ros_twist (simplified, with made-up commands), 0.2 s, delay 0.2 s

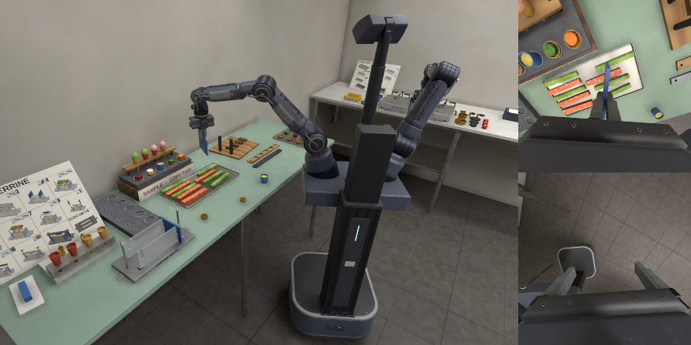R 384 -404 316, 0 0 -100, 0 -100 0, 110. L 106 741 221, 1 0 -100, 51 -86 0, 5. Base. Camera -1330 404 888, 86 3 -50, 5 -100 3

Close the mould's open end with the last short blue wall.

right_twist: {linear: {x: -0.004, y: 0.000, z: 0.001}, angular: {x: 0.00, y: -0.01, z: 0.00}}
right_gripper: {position: 0.110}
left_twist: {linear: {x: -0.003, y: 0.000, z: 0.001}, angular: {x: 0.00, y: -0.01, z: 0.00}}
left_gripper: {position: 0.000}
cmd_vel: {linear: {x: -0.118, y: 0.028}, angular: {z: 0.20}}
